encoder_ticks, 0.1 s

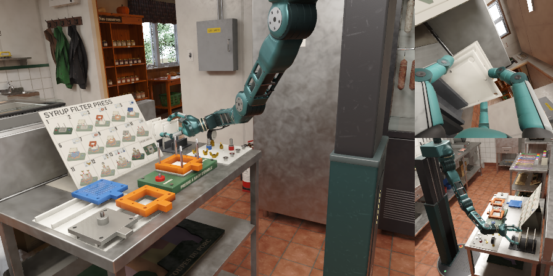R joints 34 35 41 76 -68 -33, 699 -191 106, 100 3 1, 2 -87 50, 96, tips 0 -70 152, 15 9 151, -70 40 152. Torso joints 751. Base. Camera -231 902 435, 53 -80 -27, -84 -54 -4
2430,2442,2517,2909,1277,1678,96,0,-70,152,15,9,151,-70,40,152,751,0,0,2048

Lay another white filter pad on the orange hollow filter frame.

2430,2441,2519,2907,1276,1681,81,0,-45,152,-4,0,141,-41,23,157,751,0,0,2048
